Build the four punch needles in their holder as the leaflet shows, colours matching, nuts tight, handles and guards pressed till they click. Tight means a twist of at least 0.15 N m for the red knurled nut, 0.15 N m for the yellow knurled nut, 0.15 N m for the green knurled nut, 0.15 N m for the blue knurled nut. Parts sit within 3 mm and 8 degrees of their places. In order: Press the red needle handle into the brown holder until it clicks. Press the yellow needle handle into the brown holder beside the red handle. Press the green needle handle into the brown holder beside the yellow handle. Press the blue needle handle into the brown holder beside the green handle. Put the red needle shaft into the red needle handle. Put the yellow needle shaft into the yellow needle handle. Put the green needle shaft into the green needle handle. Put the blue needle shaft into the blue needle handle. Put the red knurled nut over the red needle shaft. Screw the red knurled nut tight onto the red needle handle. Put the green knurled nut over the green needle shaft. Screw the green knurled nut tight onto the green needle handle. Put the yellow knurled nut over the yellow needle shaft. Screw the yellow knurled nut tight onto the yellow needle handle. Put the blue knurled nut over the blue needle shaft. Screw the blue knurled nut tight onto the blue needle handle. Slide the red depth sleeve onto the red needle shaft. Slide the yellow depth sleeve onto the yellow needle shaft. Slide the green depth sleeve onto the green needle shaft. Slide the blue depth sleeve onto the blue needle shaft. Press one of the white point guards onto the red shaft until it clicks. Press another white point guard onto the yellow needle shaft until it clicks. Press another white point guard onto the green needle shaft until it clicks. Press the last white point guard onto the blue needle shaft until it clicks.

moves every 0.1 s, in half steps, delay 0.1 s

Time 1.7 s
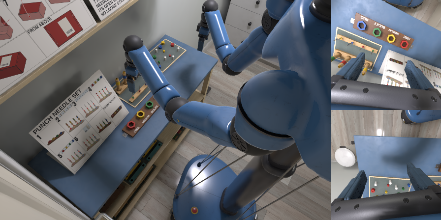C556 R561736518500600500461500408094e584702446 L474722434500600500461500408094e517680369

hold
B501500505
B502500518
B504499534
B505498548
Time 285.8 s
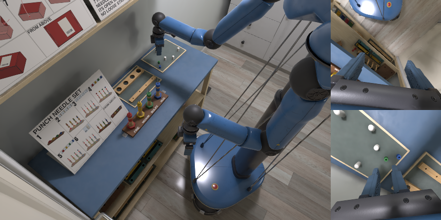C556 R499761528500600500516500401029e565696483 L530743367500600500498500400094e605706350

R502518500e500518498 L500516500e500516500
R500534500e500536498 L500534500e500534500
R500544498e500544500 L500544500e500542500
R498542500e500542500 L500542500e500540500
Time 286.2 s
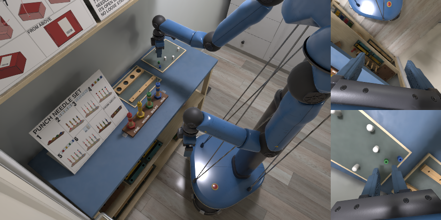C556 R499767528499600500516500401029e565700483 L530748367500600500498500400094e605710350

R500536500e500542500 L500536500e498540500
R500520500e500528498 L500520500e498528500
hold
hold
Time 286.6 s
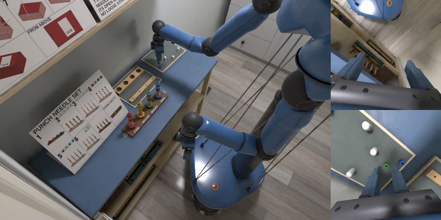C556 R499773528500600500516500401029e565708483 L530755367500600500498500400094e605718350

hold
hold
hold
R502522500
R504542499
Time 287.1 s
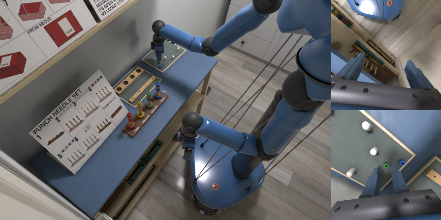C556 R499773528500600500516500401029e565708483 L530755367500600500498500400094e605718350

R504544499
R502534500
R500518500
R500504500
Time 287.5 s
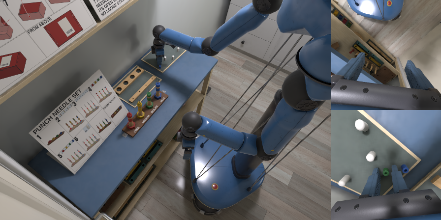C556 R499782528500600500516500401029e564708484 L530755367500600500498500400094e605718350

hold
R500500500500500500471
hold
hold
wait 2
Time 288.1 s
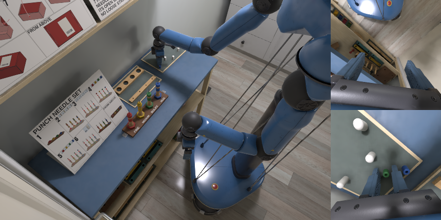C556 R499783528500600500516500401027e564708484 L530755367500600500498500400094e605718350

hold
hold
hold
R502494500 L500496500
R502480500e500482498 L500482500e500482500
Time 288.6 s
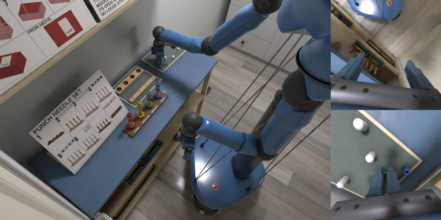C556 R499783528500600500516500401012e564708484 L530755367500600500498500400094e605718350

R500466500e500464500 L500464500e502464500
R500456500e498456500 L502456500e500458500
R500456498e500460498 L502458500e500460500
R500462500e500460500 L500464500e502460500
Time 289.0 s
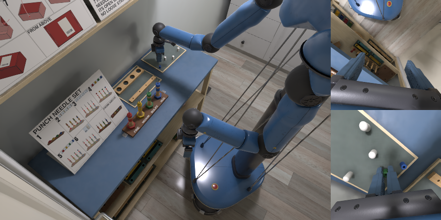C556 R499776528500600500516500401012e564701484 L530748367500600500498500400094e604712350

R500478500e498470500 L500478500e502470500
hold
hold
hold
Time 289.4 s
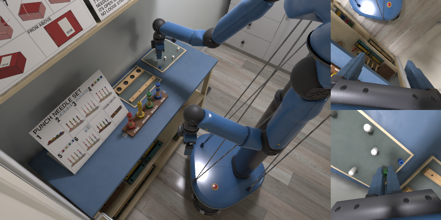C556 R499771528500600500516500401012e564695484 L530743367500600500498500400094e605706350

hold
hold
R497488475
R491474448
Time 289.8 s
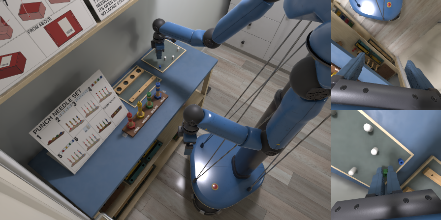C556 R499770527500600500515500401012e564695484 L530743367500600500498500400094e605706350

R486464427 L500500498
R484458415
R485456409
R485456409
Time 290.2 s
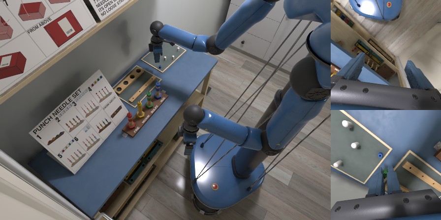C556 R496762510499600500516501401012e568699476 L530743367500600500498500400094e605706350

R485456409
R485458409
R485458409
R485458409
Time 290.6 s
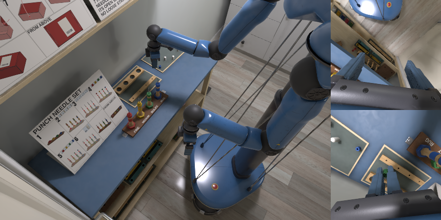C556 R492752490499600500516501401012e569701469 L530743367500600500498500400094e605706350

R487460407
R489460408
R489460406
R489462406
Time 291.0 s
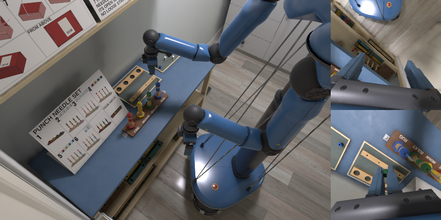C556 R489743469499600500516500401012e568700463 L530743367500600500498500400094e605706350

R489468406
R491476408
R495490423
R496502443
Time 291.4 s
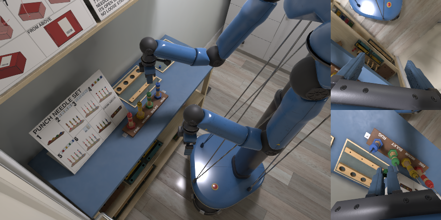C556 R487737448500600500516500401012e565699457 L530743367500600500498500400094e605706350

R498506471
R501502492500498500500
hold
hold
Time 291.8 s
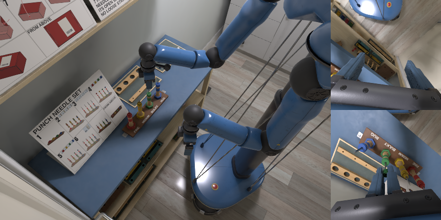C556 R487738443500600500516500401012e564699454 L530743367500600500498500400094e605706350

R498502502
R497504504
R498510502
R500518500
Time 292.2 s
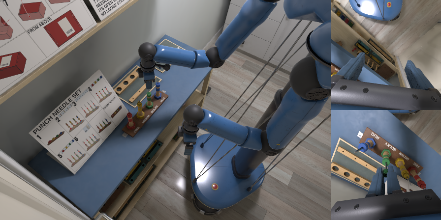C556 R486739443500600500516500401012e563698454 L530743367500600500498500400094e605706350

R500530500
R500540502
R500540502
R500534500
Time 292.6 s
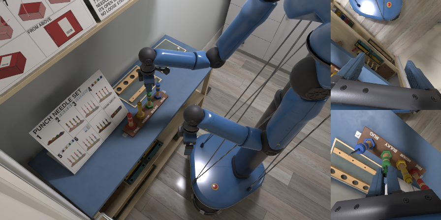C556 R486746443500600500516500401012e564699454 L530743367500600500498500400094e605706350

R500528500
R500520500
R502510500
hold
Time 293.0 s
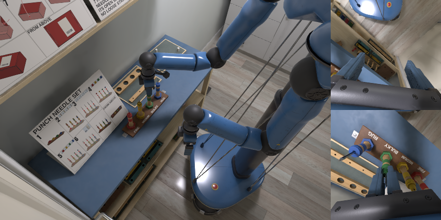C556 R486752443500600500516500401012e565699455 L530743367500600500498500400094e605706350

hold
hold
R500500500500500498517
hold
hold
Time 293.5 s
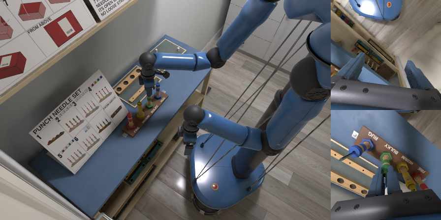C556 R486752443500600500516500401012e565699455 L530743367500600500498500400094e605706350

R500500500
hold
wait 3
R502470498
R502440500
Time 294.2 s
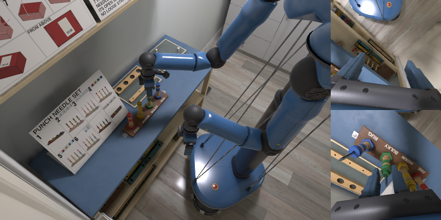C556 R486752443500600500516500401029e565699455 L530743367500600500498500400094e605706350

R504432515
R505440533
R503464561
R500490585
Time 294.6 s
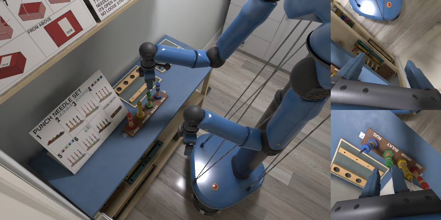C556 R487738447500600500516500401029e564699456 L530743367500600500498500400094e605706350

R502510599
R504522602
R508530602
R512532601
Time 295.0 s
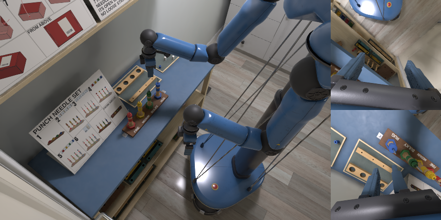C556 R488739467500600500516500401029e565699462 L530743367500600500498500400094e605706350

R518534600
R521534596
R525538594
R527542595
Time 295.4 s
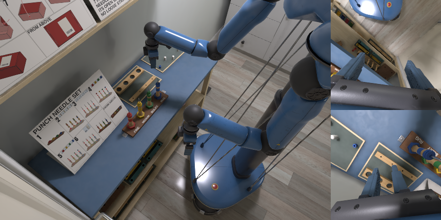C556 R491747490500600500516500401029e567700469 L530743367500600500498500400094e605706350

R529544593
R530544587
R526538570
R519530551
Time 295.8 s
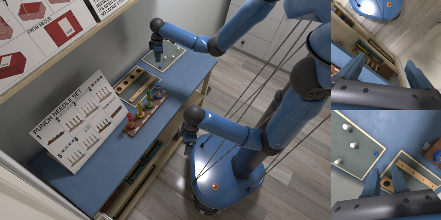C556 R498757510501600500516500401029e569700475 L530743367500600500498500400094e605706350

R510516526
hold
R500498500
hold
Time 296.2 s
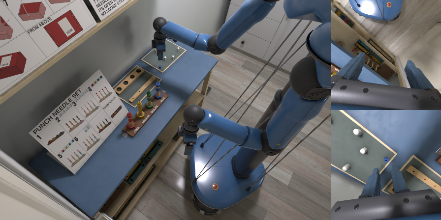C556 R501761517500600500516500401029e570699477 L530743367500600500498500400094e605706350

R500500500 L500500500
R500510500e502512500 L500510500e500510500
R500526500e502528500 L500526500e500528500
R500540500e502540500 L500538500e500540500
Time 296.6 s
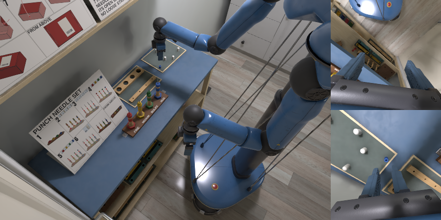C556 R501762517500600500516500401029e570700477 L530744367500600500498500400094e605707350

R500544500e500542500 L500544500e500542500
R500540500e500542500 L500542500e500540500
R500530500e502536500 L500530500e498536500
R500514500e502520500 L500512500e498520500
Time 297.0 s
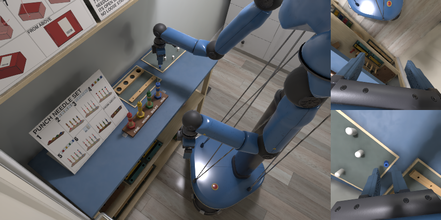C556 R501771517500600500516500401029e570709477 L530753367500600500498500400094e605716350

L502502500
hold
hold
hold
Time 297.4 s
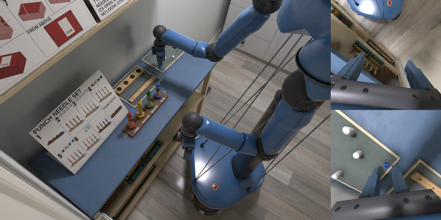C556 R501773517500600500516500401029e570712477 L530755367500600500498500400094e605718350

R502522498500500502500
R503542496
R502544498
R500534500
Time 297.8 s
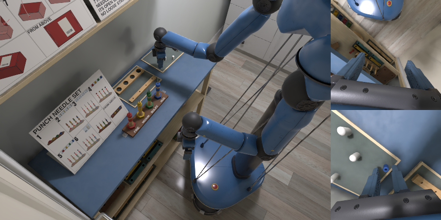C556 R501778517500600500516500401029e570712477 L530755367500600500498500400094e605718350

R502520500
hold
hold
R500498500500500500471
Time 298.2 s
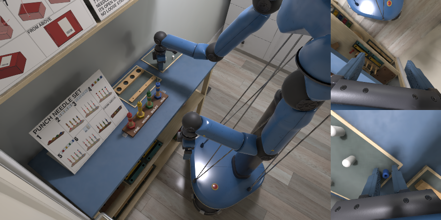C556 R501783517500600500516500401029e570712477 L530755367500600500498500400094e605718350

hold
hold
hold
hold
hold
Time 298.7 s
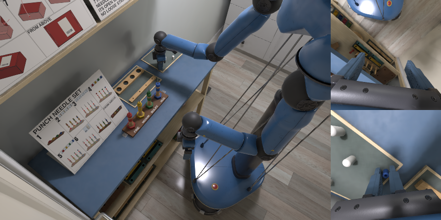C556 R501783517500600500516500401014e570712477 L530755367500600500498500400094e605718350

hold
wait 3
R500494500 L500494500
R500482500e500482500 L500482500e500482500
R500466498e500464500 L500466500e500464500
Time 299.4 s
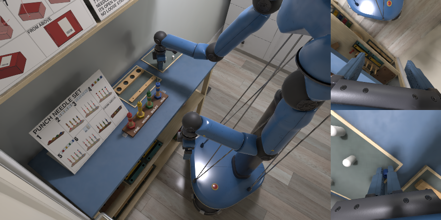C556 R501782517500600500516500401013e570712477 L530754367500600500498500400094e605718350

R500456500e500456500 L500456500e500458500
R502456500e500460500 L500456500e498460500
R500462500e500460500 L500462500e500460500
R500478500e500470502 L500478500e502470500
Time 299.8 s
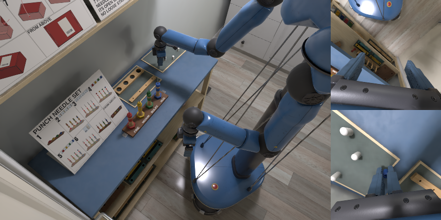C556 R501773517500600500516500401013e570703477 L530745367500600500498500400094e604710350

R500492500
hold
hold
hold
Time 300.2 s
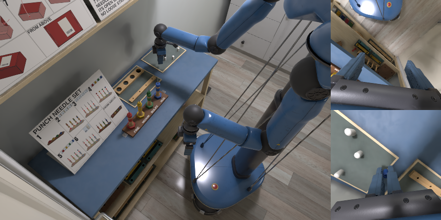C556 R501771517500600500516500401013e570699477 L530743367500600500498500400094e605706350

hold
R497478479
R492456456
R489442436
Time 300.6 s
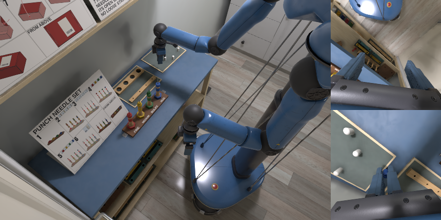C556 R500767514499600500516500401013e570700476 L530743367500600500498500400094e605706350

R487436423498500500500
R486434417
R486436415
R484438415 L500498500
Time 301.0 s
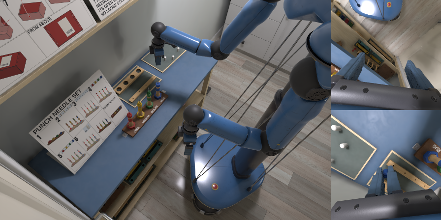C556 R497753497499600500516500401013e573702470 L530743367500600500498500400094e605706350

R482440415
R478444414
R478450412
R492462412
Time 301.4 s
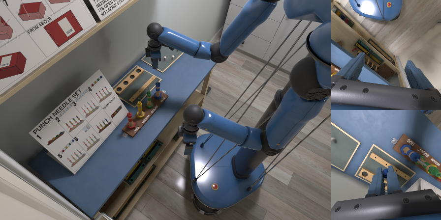C556 R493740478499600500516500401013e570701465 L530743367500600500498500400094e605706350

R512478417
R528496433
R533506454
R523506477
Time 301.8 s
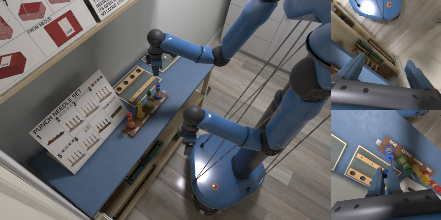C556 R496737461499600500516500401013e572702460 L530743367500600500498500400094e605706350

hold
hold
hold
hold
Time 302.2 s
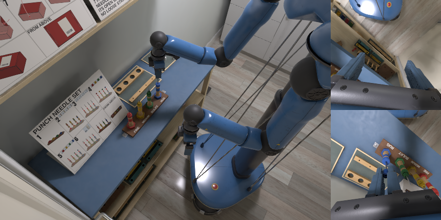C556 R498737460500600500516500401013e574703460 L530743367500600500498500400094e605706350

hold
R502508498
R502518498
R502530498
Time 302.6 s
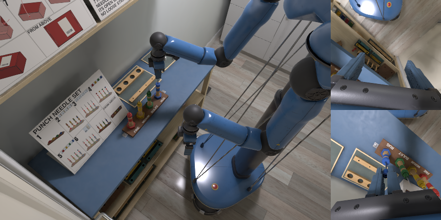C556 R498739459500600500516500401013e574703460 L530743367500600500498500400094e605706350

R500538500
R500542500 L500500500
R500540500
R502532498
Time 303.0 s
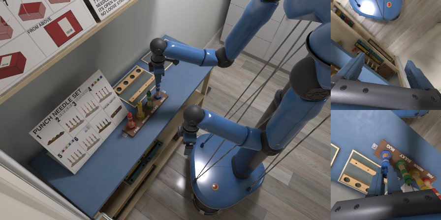C556 R498747459500600500516500401013e576703460 L530743367500600500498500400094e605706350

R502524498
R500512500
hold
hold
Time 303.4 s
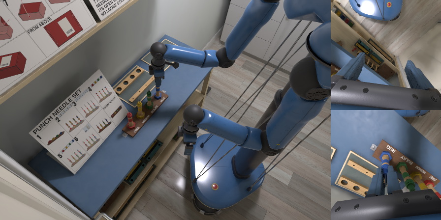C556 R498752459500600500516500401013e577704460 L530743367500600500498500400094e605706350

R500498500500500500516
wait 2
R502500500
hold
R500500500
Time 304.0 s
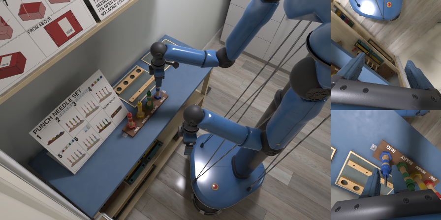C556 R498752459500600500516500401029e578704460 L530743367500600500498500400094e605706350

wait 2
R521484507
R544472518500502500500
R552476544
R551488570500502500500
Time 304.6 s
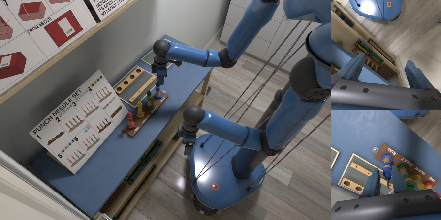C556 R503749461499600500516500401029e582705460 L529743367500600500498500400094e605706350

R540502589
R528514599500502498500
R520522604
R513524605502502500500
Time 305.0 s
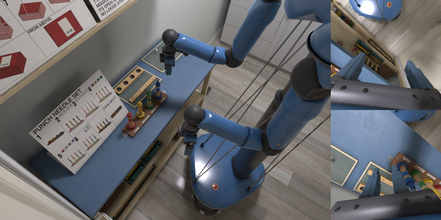C556 R512748479499600499514499401029e588706462 L530743367500600500498500400094e605706350

R507524606502502500500
R503524605
R495524606502502500500
R487524607
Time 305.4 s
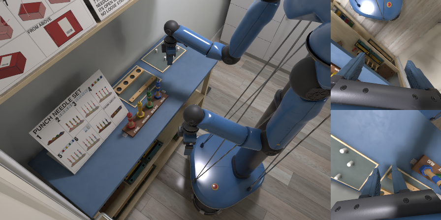C556 R514754503499600499513499401029e585705467 L530743367500600500498500400094e605706350

R481526604502502498500
R480524600
R482520586502502500500
R487516565
